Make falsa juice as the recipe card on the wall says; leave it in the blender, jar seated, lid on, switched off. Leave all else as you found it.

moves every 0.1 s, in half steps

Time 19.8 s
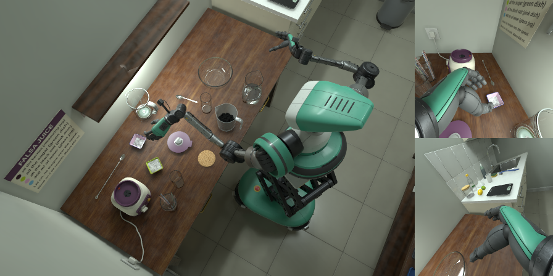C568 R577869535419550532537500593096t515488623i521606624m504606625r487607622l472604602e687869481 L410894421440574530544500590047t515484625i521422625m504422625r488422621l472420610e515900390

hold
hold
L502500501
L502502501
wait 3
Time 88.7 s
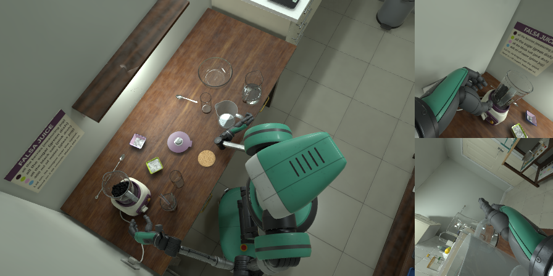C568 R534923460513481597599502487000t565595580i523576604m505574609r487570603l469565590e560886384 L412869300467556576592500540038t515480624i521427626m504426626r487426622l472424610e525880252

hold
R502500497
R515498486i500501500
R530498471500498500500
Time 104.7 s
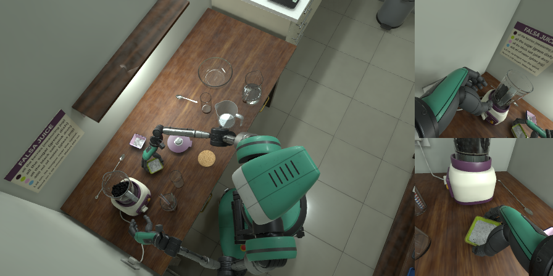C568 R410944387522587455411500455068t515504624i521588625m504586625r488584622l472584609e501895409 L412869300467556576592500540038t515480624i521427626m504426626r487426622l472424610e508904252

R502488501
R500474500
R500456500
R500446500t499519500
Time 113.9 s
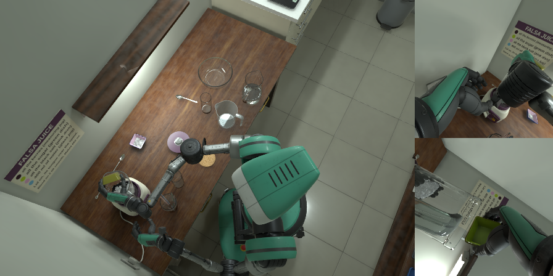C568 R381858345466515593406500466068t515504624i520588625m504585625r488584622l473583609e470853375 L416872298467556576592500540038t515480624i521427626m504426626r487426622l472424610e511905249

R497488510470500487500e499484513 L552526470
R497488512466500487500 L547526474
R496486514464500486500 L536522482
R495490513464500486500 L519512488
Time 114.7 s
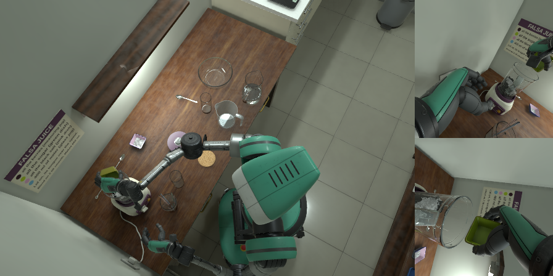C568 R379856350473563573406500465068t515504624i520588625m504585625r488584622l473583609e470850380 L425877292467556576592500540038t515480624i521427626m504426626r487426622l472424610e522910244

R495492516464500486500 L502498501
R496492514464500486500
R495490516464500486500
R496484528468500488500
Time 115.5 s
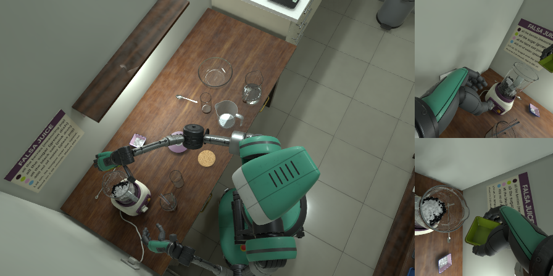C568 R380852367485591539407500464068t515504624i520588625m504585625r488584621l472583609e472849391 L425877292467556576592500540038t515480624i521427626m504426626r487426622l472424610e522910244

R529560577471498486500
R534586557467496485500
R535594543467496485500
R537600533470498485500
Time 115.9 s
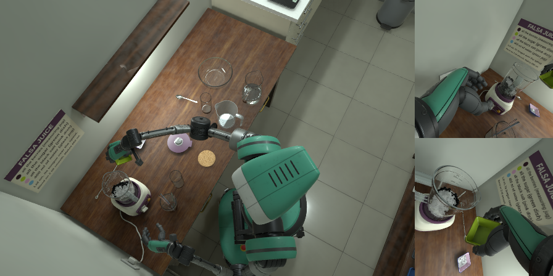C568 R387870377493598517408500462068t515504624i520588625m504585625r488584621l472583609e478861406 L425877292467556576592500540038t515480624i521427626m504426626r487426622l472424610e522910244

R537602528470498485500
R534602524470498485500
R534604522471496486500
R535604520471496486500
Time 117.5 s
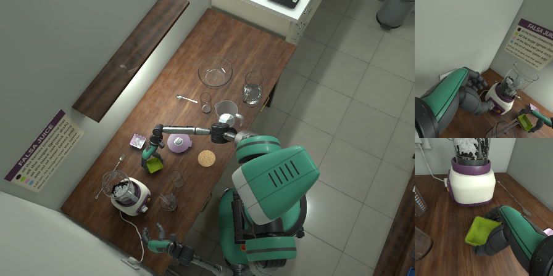C568 R410942387522587455411500455068t514504624i520588625m504585625r488584621l472583609e502893413 L425877292467556576592500540038t515480624i521427626m504426626r487426622l472424610e522910244

R500520500
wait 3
Rt499515500i500492500m500495499r500497500l501500500
Rt500505500i500497500m500498500r500499500l501500500
Rt500499500i500501500m500501500r500501500l500501500
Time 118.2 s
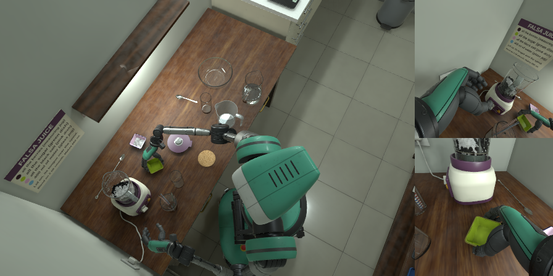C568 R410944387522587455411500455070t514502624i520588625m504586625r488584621l473583609e502893412 L425877292467556576592500540038t515480624i521427626m504426626r487426622l472424610e522910244

Rt500499500i500501500m500501500r500501500l500501500
Rt500499500i500502500m500502500r500502500l500502500
R500500500t500499500i500502500m500503500r500503500l500503500
Rt500495500i500506500m500507500r500507500l500507500
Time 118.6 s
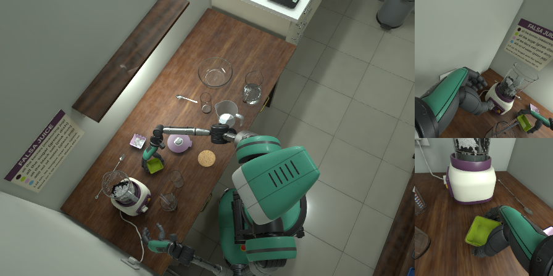C568 R410944388522587455411500455074t514501624i521591625m504588625r488586621l472586609e502893412 L425877292467556576592500540038t515480624i521427626m504426626r487426622l472424610e522910244

Rt500489499i500511500m500514500r500514500l500512497
Rt501489499i500513499m500516500r500515500l500515494
Ri500509499r500510500l500512494
Rr500508500
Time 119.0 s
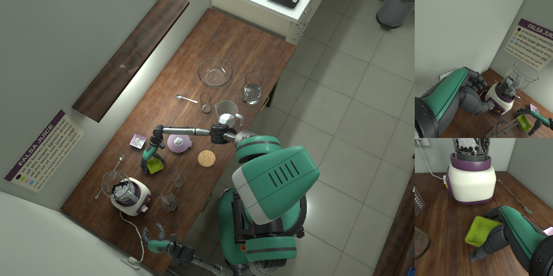C568 R410944387522587455411500455096t515488623i521605624m504605626r488603621l472603603e502893412 L425877292467556576592500540038t515480624i521427626m504426626r487426622l472424610e522910244

hold
Rm500501500
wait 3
R500496500
R500478500
R499458502
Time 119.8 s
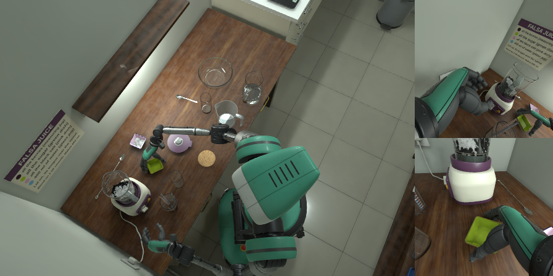C568 R410943387522587455411500455096t515488623i521604625m504606626r488607621l472604602e502893413 L425877292467556576592500540038t515480624i521427626m504426626r487426622l472424610e522910244

R496440511500504500500e503482523
R489432524500508500500e499476525
R475440543498518499500e497476521
R464456562498530499500
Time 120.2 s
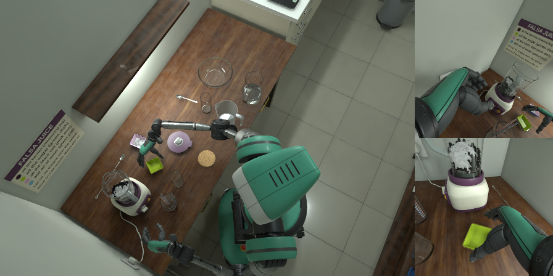C568 R407930392519587454408500461096t515488623i521604625m504606626r488607621l472604602e502889417 L425877292467556576592500540038t515480624i521427626m504426626r487426622l472424610e523910244

R456462572498536499500
R456464569498538499500
R456466560498538499500
R458472557500538500500
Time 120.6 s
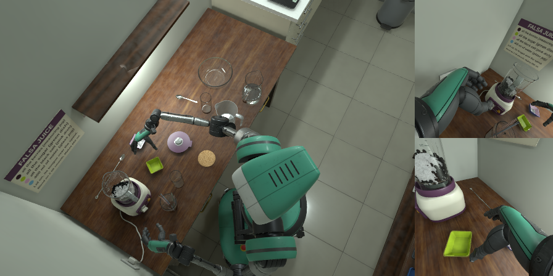C568 R398923406507586449401500486096t515488623i521604625m504606626r488607621l472604602e501885420 L425877292467556576592500540038t515480624i521427626m504426626r487426622l472424610e522910244

R459484548502536501500
R463500541502536501500
R468516539502536501500
R472528544503538499500
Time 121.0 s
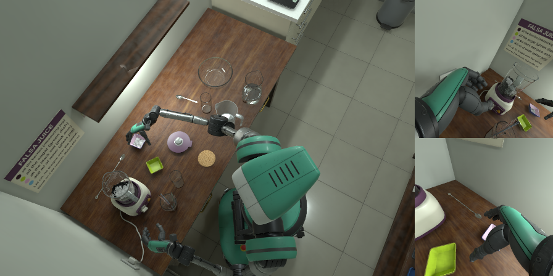C568 R390922415493586449401500512096t515488623i521604625m504606626r488607621l472604602e499884420 L425877292467556576592500540038t515480624i521427626m504426626r487426622l472424610e522910244

R476534546503536499500
R477532544503532499500
R482526538502526501500
R487518527502518501500
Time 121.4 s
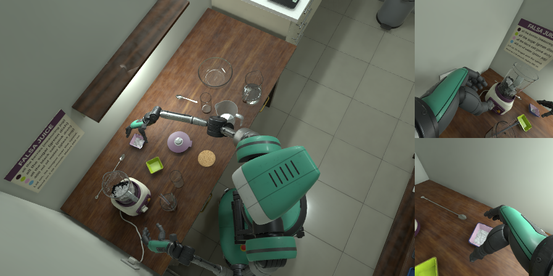C568 R385929425483586453406500534096t515488623i521604625m504606626r488607621l472604602e498884418 L425877292467556576592500540038t515480624i521427626m504426626r487426622l472424610e522910244

R494510515502510501500
hold
hold
hold
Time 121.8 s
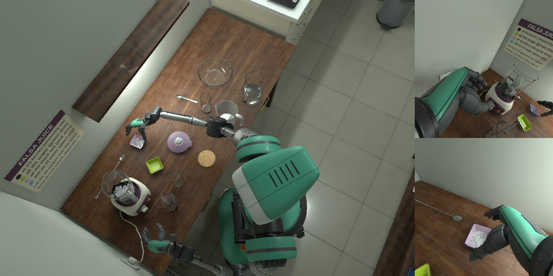C568 R384930427480587454408499539096t515488623i521604625m504606626r488607621l472604602e498884418 L425877292467556576592500540038t515480624i521427626m504426626r487426622l472424610e522910244

R498518496
R494536494
R494550490
R496552491
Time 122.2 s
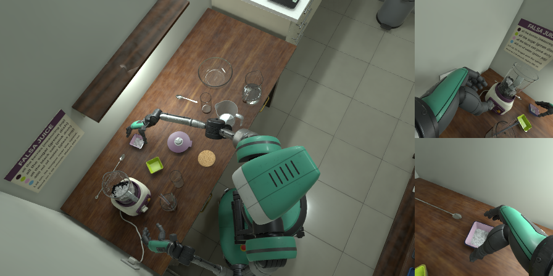C568 R384935426480587454408500538096t515488623i521604625m504606626r488607621l472604602e495884415 L425877292467556576592500540038t515480624i521427626m504426626r487426622l472424610e522910244

R496548491
R498536492
R499520495
hold
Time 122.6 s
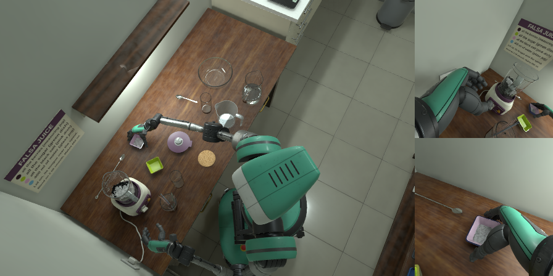C568 R383944424480587454408500538096t515488623i521604625m504606626r488607621l472604602e492884411 L425877292467556576592500540038t515480624i521427626m504426626r487426622l472424610e522910244

hold
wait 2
Rt500502501i500498501m500497500r500497500l500498501
Rt500504501i500495501m500495500r500495500l500497502
Rt500505501r500495500
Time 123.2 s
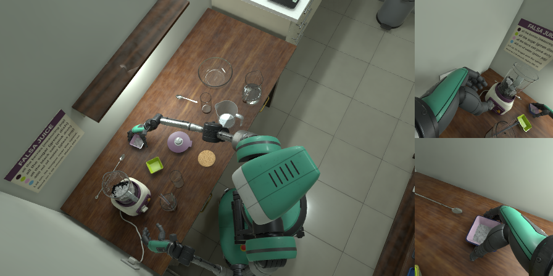C568 R383944424480587454408500539096t515490624i520600626m504603625r488603622l472603603e492884411 L425877292467556576592500540038t515480624i521427626m504426626r487426622l472424610e522910244

Rt500507501i501496500m500495500r500495500
Ri501497500m500496500r500495500l500497501
Ri500497500m500495500r500495500l500497502
Ri500497500m500495500r500495500
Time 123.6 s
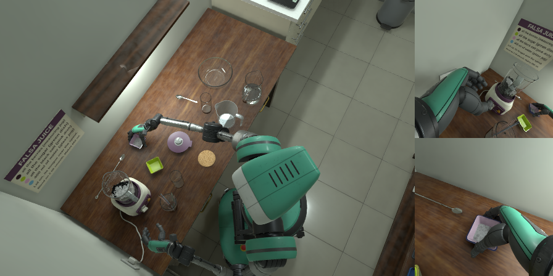C568 R383944424480587454408500539085t515496625i521596626m504597625r488597621l472599605e492884411 L425877292467556576592500540038t515480624i521427626m504426626r487426622l472424610e522910244

Ri500497500m500495500r500495500l500501500
Ri500497500m500495500r500495500l500499501
Rt499500499i500497500m500495500r499495500l500498501
Rt499503500m500495500r499495500l500497501
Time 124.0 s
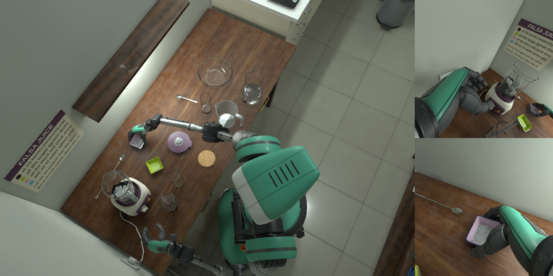C568 R383944424480587454408500539080t515497625i521592626m504591625r488591621l472598606e492884411 L425877292467556576592500540038t515480624i521427626m504426626r487426622l472424610e522910244

Rt500504500i500497500m500495500r500495500l500497501
Rm500495500r500495500
Rt500503500i500497500m500495500r500495500l500496502
Rt500503500i500497500m500495500r500495500l501492503
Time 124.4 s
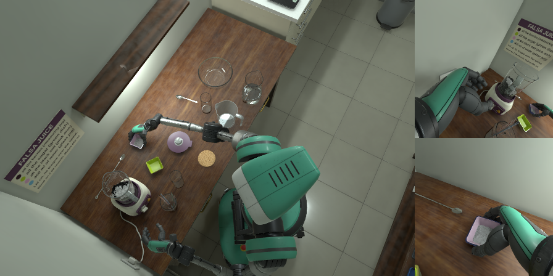C568 R383944424480587454408500539071t515501625i521589626m504586626r487584621l472594607e492884411 L425877292467556576592500540038t515480624i521427626m504426626r487426622l472424610e522910244

Rt500498500m499500500r500495500l501488502
Rt500503500i500501500m500499500r500499500l500493501
Rt500512501i500497500m500498500
Rt501520500i500493500m500495499r500498500
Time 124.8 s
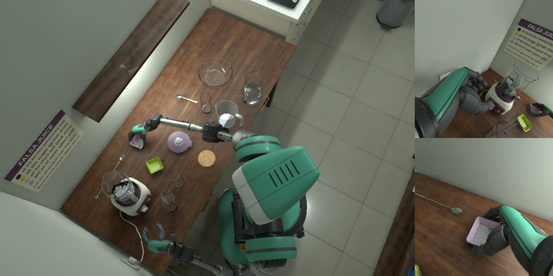C568 R383944424480587454408500539070t515502625i521589626m504585626r487583622l472585609e492884411 L425877292467556576592500540038t515480624i521427626m504426626r487426622l472424610e522910244

Rt500520500i500490500m500493499r500496500
Ri500489500m500491499l500499500
Ri500488500l500498500
Rt500517499m500491498r501495500
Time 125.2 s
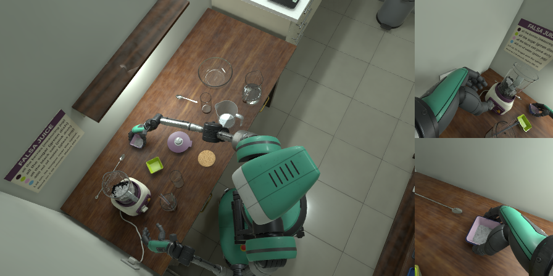C568 R383944424480587454408499539066t516505625i521588626m504584626r487583622l472583609e492884411 L425877292467556576592500540038t515480624i521427626m504426626r487426622l472424610e522910244

Rt500518499
hold
R502498501
R502488501
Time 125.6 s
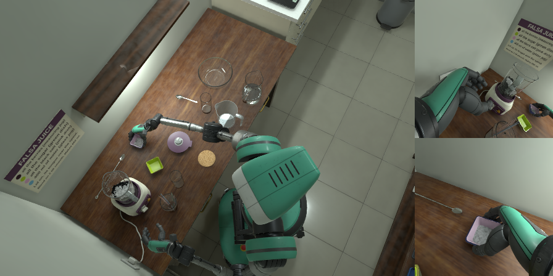C568 R383944424480587454408500538066t516505624i521587626m504584625r488582622l472583609e492884411 L425877292467556576592500540038t515480624i521427626m504426626r487426622l472424610e522910244

R499474502
R500460500
R500452500
R502454501
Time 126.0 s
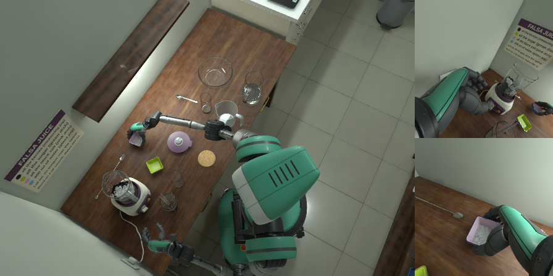C568 R383936425480587454408499539066t516505624i521587626m504583625r488582622l472583609e495885414 L425877292467556576592500540038t515480624i521427626m504426626r487426622l472424610e522910244

R500458500
R501476498
R500490500
hold
R500498500
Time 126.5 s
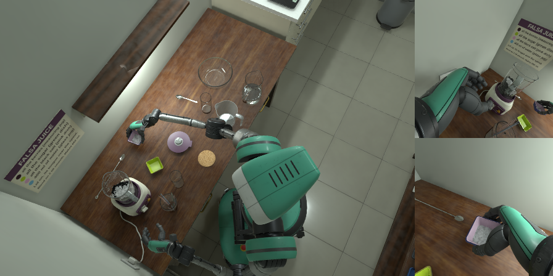C568 R383932424480587454408499539066t516505624i521587626m504583625r488582622l472583609e496884416 L425877292467556576592500540038t515480624i521427626m504426626r487426622l472424610e522910244

R501496498
R501480491501498498500
R501460482503494499500
R501438470506488501500
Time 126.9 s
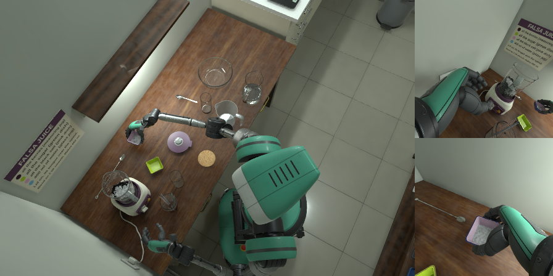C568 R383928423481587454407500537066t516505624i521587626m504583625r488582622l472583609e497884417 L425877292467556576592500540038t515480624i521427626m504426626r487426622l472424610e522910244

R501428462509486501500e505486519
R500416456509486501500
R500410452510484499500
R499406449510482499500
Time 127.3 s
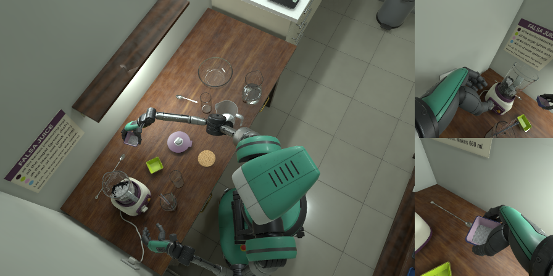C568 R383914415485590458404497529066t516505624i521587626m504583625r488582622l472583609e497881420 L425877292467556576592500540038t515480624i521427626m504426626r487426622l472424610e522910244

R499408446510482499500
R499408446509484501500
R498410443509484501500
R497412441509482501500
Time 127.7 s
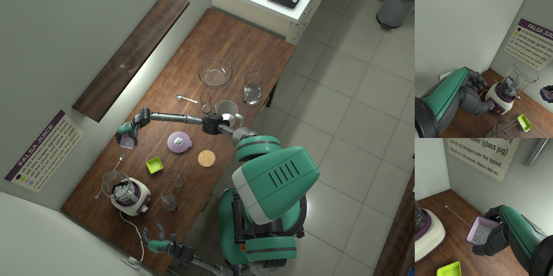C568 R383894403490593464401496516066t516505624i521587626m504583625r488582622l472583609e492875419 L425877292467556576592500540038t515480624i521427626m504426626r487426622l472424610e522910244

R497414438510482499500t499519499m501493499r500496499
R498416436510482499500
R497418434512480500500
R494422430512480500500
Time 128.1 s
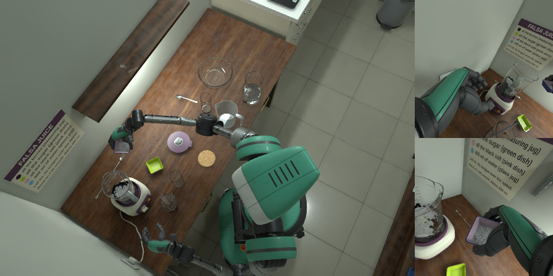C568 R382877390495595470400496502065t515505624i521587626m504584625r488582621l472583609e485867414 L425877292467556576592500540038t515480624i521427626m504426626r487426622l472424610e522910244

R495424425512480500500
R493430420512478500500
R492436417513478501500
R490448409516476500500
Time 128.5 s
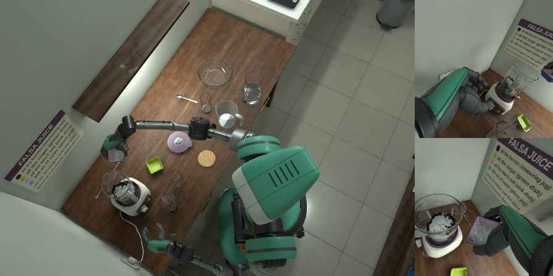C568 R380863375500598478401497487065t515505624i521587626m504584625r488582621l472583609e476857404 L425877292467556576592500540038t515480624i521427626m504426626r487426622l472424610e522910244

R489460406516474500500
R489480411518476501500
R490496425520480505500
R495504453526488508500
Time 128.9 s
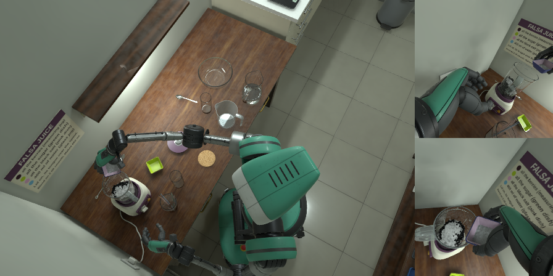C568 R378858359503599490404500472065t515505624i521587626m504584625r488582621l472583609e471848390 L425877292467556576592500540038t515480624i521427626m504426626r487426622l472424610e522910244

R500504479529496510500
R504502493531500511500
R504498493530500513500
R504498493530500513500e497494501
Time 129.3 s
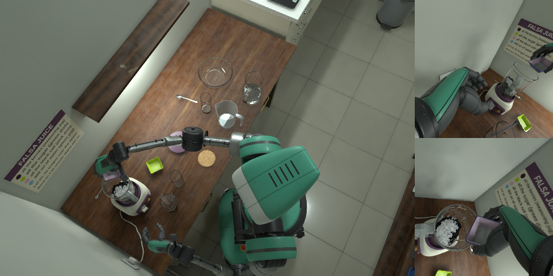C568 R378858355495599513405499469065t515505624i521587626m504584625r488582621l472583609e471848388 L425877292467556576592500540038t515480624i521427626m504426626r487426622l472424610e522910244

R503498490529500510500
R505500491529500510500
R504500489529500510500
R503502490529500510500
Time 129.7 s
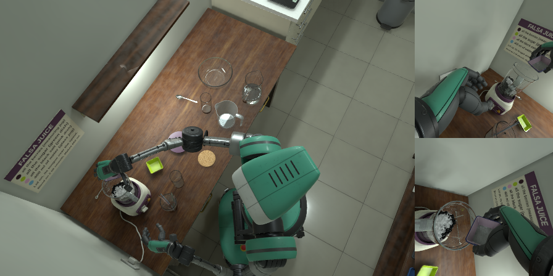C568 R378858354489594533405500469065t515505624i521587626m504584625r488582621l472583609e471847387 L425877292467556576592500540038t515480624i521427626m504426626r487426622l472424610e522910244

R503500490529500510500
R506502490529500510500
R506502490529500510500
R504502489529500510500
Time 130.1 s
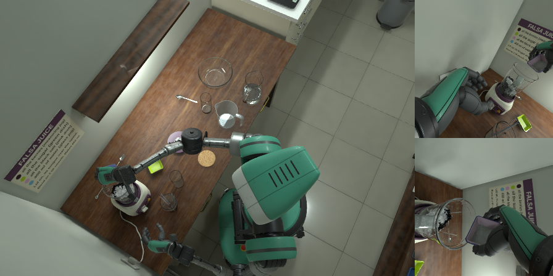C568 R379858352483585550405500469065t515505624i521587626m504584625r488582621l472583609e470847385 L425877292467556576592500540038t515480624i521427626m504426626r487426622l472424610e522910244

R504502489529500510500t501519500m500493499
R504502489529500510500
R504500489529500510500
R504498489529500510500
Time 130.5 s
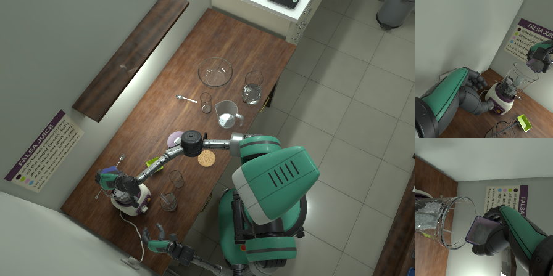C568 R379859351478570568405500469066t516505624i521587626m504584625r488582621l472583609e470848382 L425877292467556576592500540038t515480624i521427626m504426626r487426622l472424610e522910244

R504498489529500510500
R504500489529498510500
R504500489528498512500
R506502490528500512500
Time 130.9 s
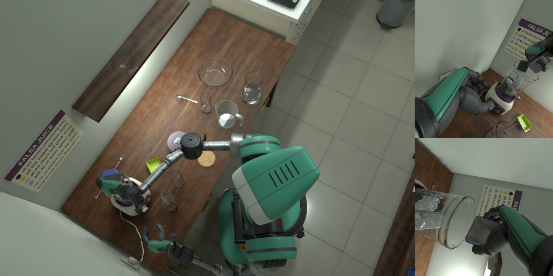C568 R380858349473552581405500468066t516505624i521587626m504584625r488582621l472583609e470848379 L425877292467556576592500540038t515480624i521427626m504426626r487426622l472424610e522910244

R506502490529500510500
R504502489529500510500
R504504489529500510500
R504504489529500510500
